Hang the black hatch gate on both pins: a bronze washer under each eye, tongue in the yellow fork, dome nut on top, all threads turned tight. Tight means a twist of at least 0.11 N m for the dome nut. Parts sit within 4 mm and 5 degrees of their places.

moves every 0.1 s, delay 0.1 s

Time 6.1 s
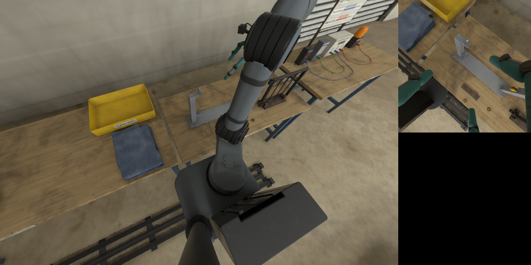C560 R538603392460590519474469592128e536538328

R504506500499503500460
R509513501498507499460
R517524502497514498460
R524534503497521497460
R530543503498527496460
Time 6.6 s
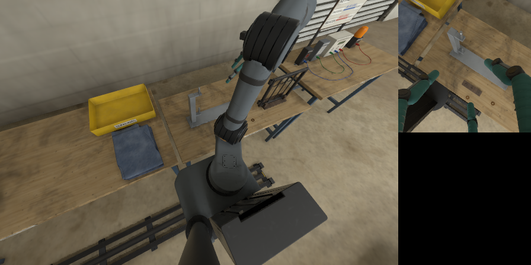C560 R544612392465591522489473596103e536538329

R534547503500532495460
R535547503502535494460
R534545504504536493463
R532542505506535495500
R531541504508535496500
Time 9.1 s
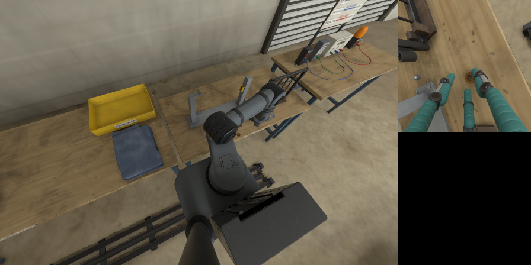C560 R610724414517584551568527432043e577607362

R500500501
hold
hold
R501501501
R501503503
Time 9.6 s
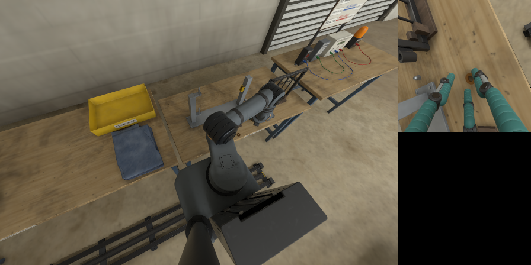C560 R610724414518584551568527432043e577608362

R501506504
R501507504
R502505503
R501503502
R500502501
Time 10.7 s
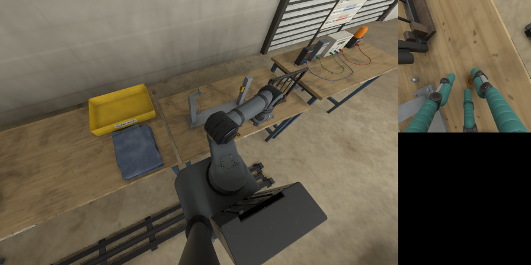C560 R611726416518584552568527432043e577611363

hold
hold
R500500500
R500497500
R500493500
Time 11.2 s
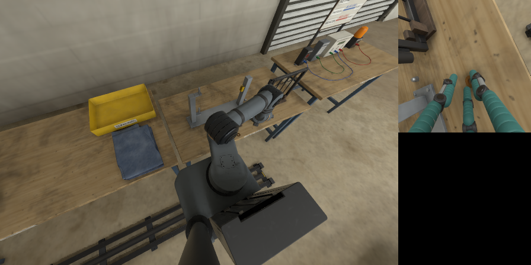C560 R611727416518584552568527432032e577612363

R500486500
R500482499
R501479500
R500480500
R499486500
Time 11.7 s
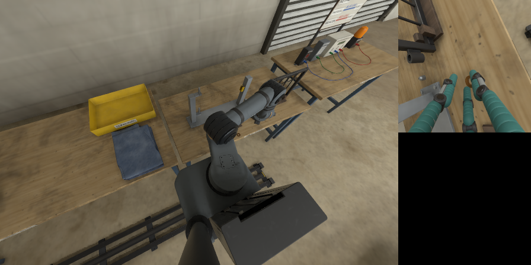C560 R611719416518584552568527432032e577604362

R500491500
hold
hold
hold
hold
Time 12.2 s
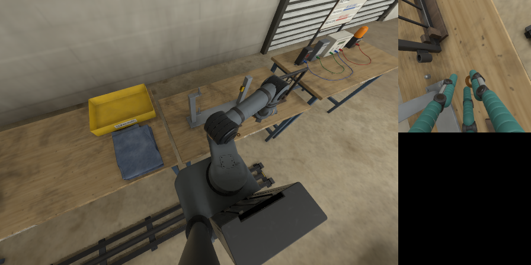C560 R611714416518584552568527432032e576600362

R495495499500499500500
R488489498499496499500
R477483497498492498500
R465479495498489498500
R454477493498485496500
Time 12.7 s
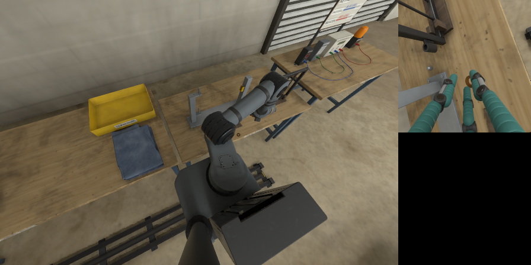C560 R603709415515584552574525438032e573595361

R446476492498482494500
R442479492498481493500
R440481492498480493500
R439483493498478494500
R438485494498476497500
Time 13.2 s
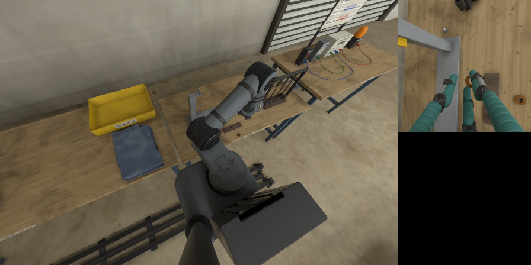C560 R573696409507584554594513467032e553581356

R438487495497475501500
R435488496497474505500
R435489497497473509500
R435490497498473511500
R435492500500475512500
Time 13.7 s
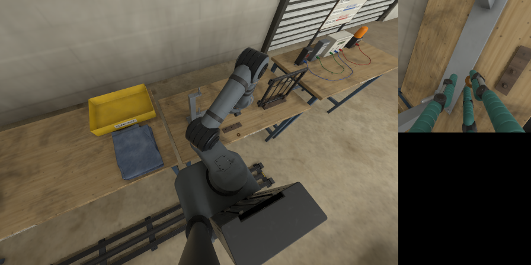C560 R539689406479586546598517513032e542570357

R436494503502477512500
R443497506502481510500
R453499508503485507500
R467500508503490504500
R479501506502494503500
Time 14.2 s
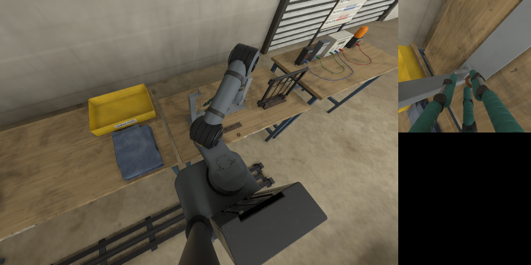C560 R508687408451579536583531547032e537571366

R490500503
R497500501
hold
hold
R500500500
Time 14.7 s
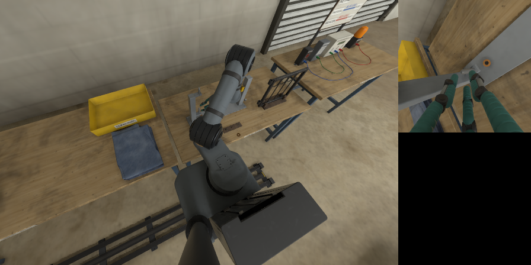C560 R505687409448578535581531550028e534573368

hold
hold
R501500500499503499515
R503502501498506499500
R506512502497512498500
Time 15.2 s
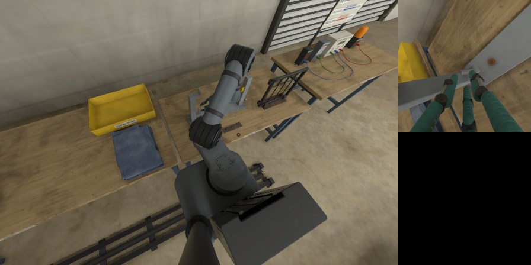C560 R505687409450579536583531547032e534573368

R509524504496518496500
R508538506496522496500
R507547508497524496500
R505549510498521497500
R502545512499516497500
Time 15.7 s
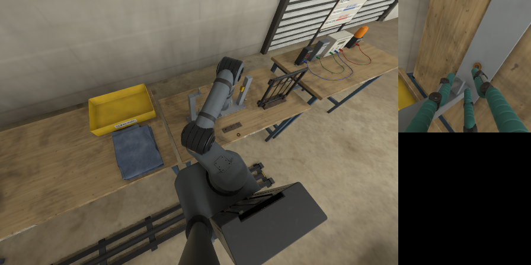C560 R509705413468583546595529513043e528584368

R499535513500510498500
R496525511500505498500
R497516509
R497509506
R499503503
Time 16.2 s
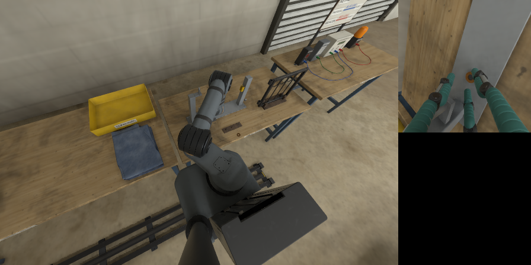C560 R508720418476584549596527501043e521600371

hold
hold
R500502501
R500504503
R499506504
R499507504501501500500
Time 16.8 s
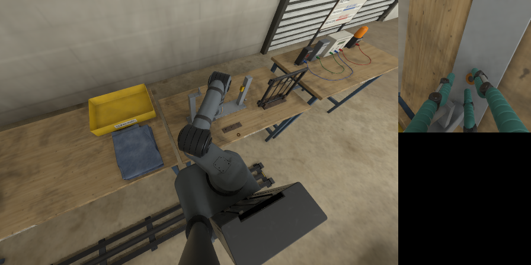C560 R507722419476584549596527500043e520602372

R499506503
R499504501500500500500
hold
hold
hold
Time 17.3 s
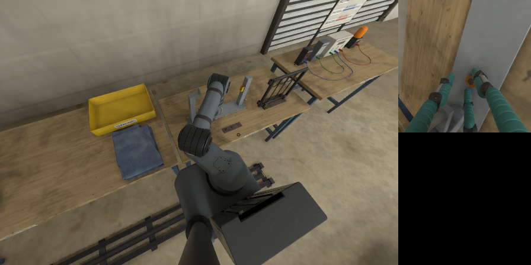C560 R507724421476584549596527500043e519604373

hold
R499502501500500500490
R499502501500500500490
R499502501500500500490
R500502502501500500489
hold
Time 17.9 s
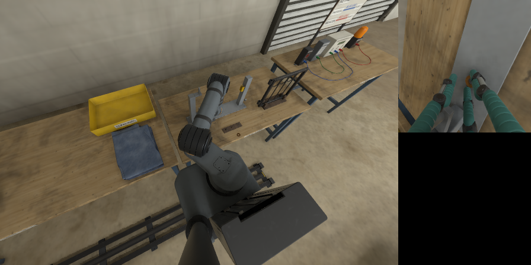C560 R507724421477584549596527500034e519604373

R500501500500500500500
hold
hold
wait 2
R501499500
R501496498
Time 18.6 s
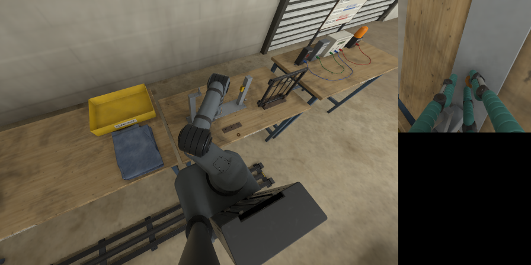C560 R507724421476584549596527500032e519605373

R503489495
R504483491
R505480488
R505480487
R505483489
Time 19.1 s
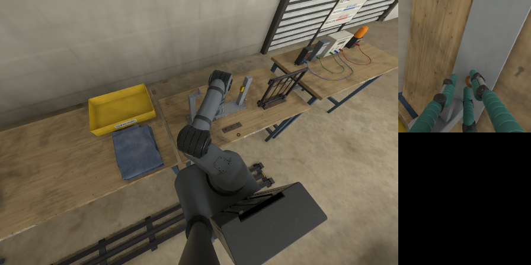C560 R509717417477584550596527500032e521598370

R503489492
R501494496
R501498499
hold
R500500500
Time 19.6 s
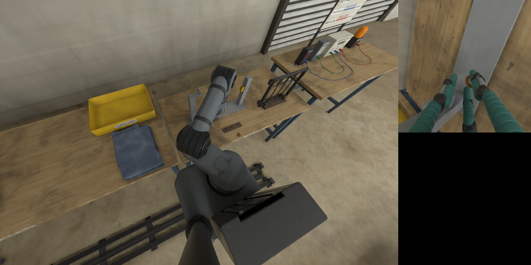C560 R510712413476584549596527500032e523592367

hold
R500498499500499500500
R500495498500497500500
R501489496500494501500
R500482495500491501500
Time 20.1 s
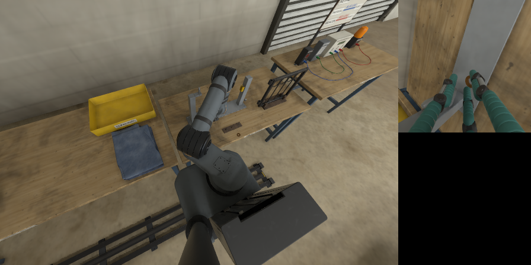C560 R510711413476584549596527502032e523591367

R500477493501487502500
R498473493501484502500
R496472494502482503500
R494472495503482504500
R493474497503483504500
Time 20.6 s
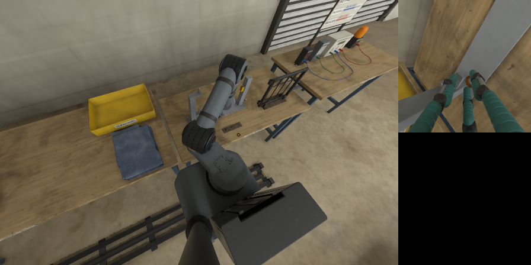C560 R509698410462582543592529526032e530579367

R491478499503486503500
R491484501503489503500
R492490502502492502500
R495496502501496502500
R498499501
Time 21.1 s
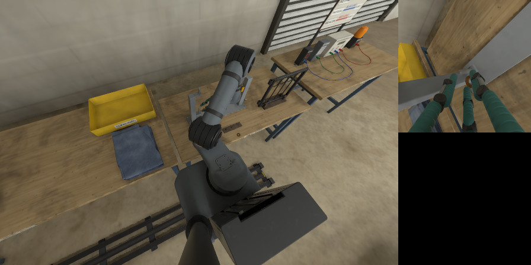C560 R505687409449578536582531549032e534573368

hold
hold
R496500503
R491501506
R486502510500500499500
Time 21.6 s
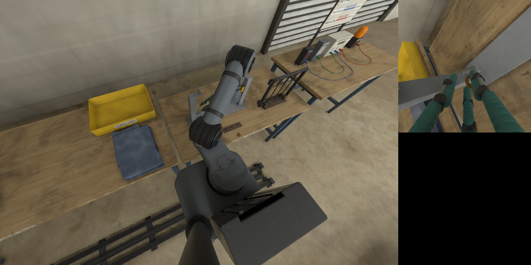C560 R504687410448577536581532549032e534573368

R484502513
R485503511500500499500
R489504508500500499500
R494506505499500498500
R498509502498500497500
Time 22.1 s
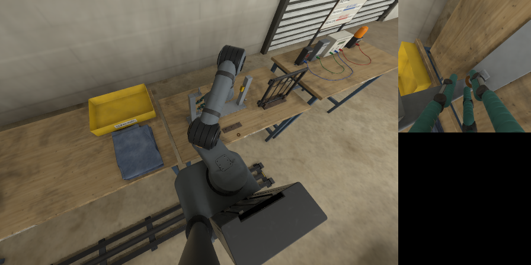C560 R497689415449578535581531549032e527575371

R499512501497500496500
R499515500497500495500
R500518501497500495500
R499520501497500495500
R499519501496501494500
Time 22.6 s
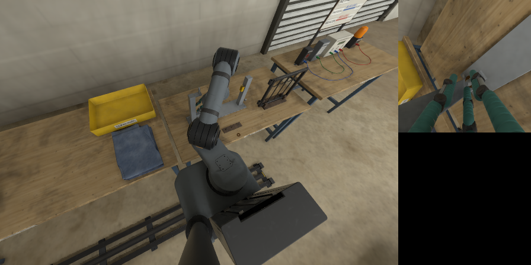C560 R496696416455584531583527548032e523579374

R499517501496501494500
R499512500497500495500
R500507500498500497510
R500503501500500498507
R500501500
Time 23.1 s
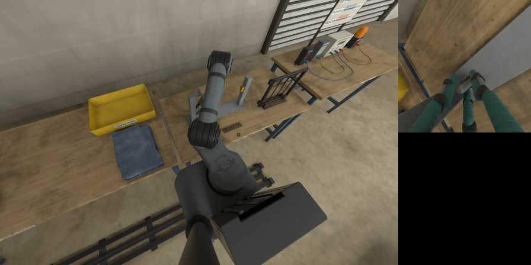C560 R495704416463589526586523546032e518583377

R500500500500500500500
R500500500
hold
hold
hold
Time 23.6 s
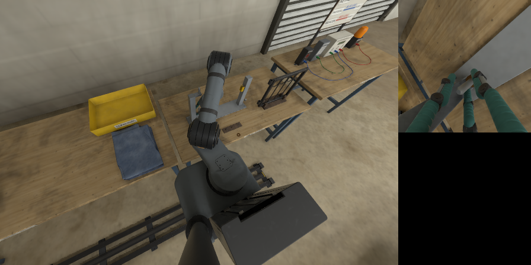C560 R495704416463589526586522547039e518583377

hold
hold
R502496499
R503491497
R506484495
